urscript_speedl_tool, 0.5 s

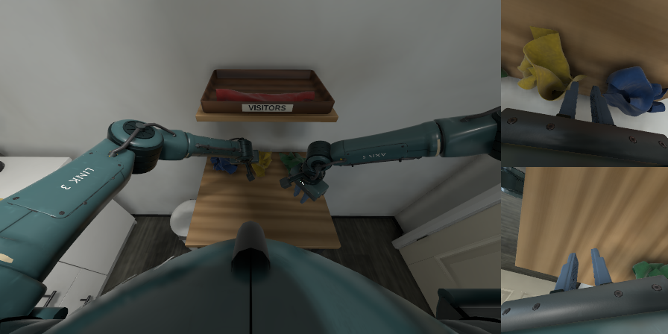R 174 503 314, 0 100 6, -57 -5 82, 23. L -24 545 523, 0 83 56, -100 3 -5, 20. Base. Head 0 48. Camera 598, 0 74 67, 100 0 0

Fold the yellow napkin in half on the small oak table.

speedl(in_tool([0.000, 0.000, 0.000, 0.00, 0.00, 0.00]), a=5) # right
rq_move(203) # right
speedl(in_tool([-0.023, -0.009, 0.062, -0.01, -0.01, 0.05]), a=5) # left
rq_move(208) # left
set_base([0.000, 0.000, 0.000])
set_head([0.00, 0.00])
